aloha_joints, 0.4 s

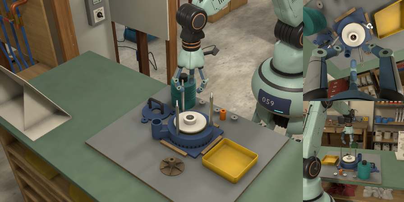R joints 15 20 92 2 63 -49, 488 -133 1098, 1 0 -100, 84 54 0, 49, tips 0 -32 146, 28 16 146, -28 16 146. Torso joints 302. Camera 1331 507 1802, -58 -57 -58, -67 74 -6
[0.269, 0.342, 1.599, 0.030, 1.093, -0.852, 0.34, 0.000, -0.032, 0.146, 0.028, 0.016, 0.146, -0.028, 0.016, 0.146, 0.302]

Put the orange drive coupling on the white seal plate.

[0.274, 0.168, 1.738, 0.030, 1.132, -0.856, 0.28, 0.000, -0.029, 0.147, 0.025, 0.014, 0.146, -0.025, 0.015, 0.146, 0.302]
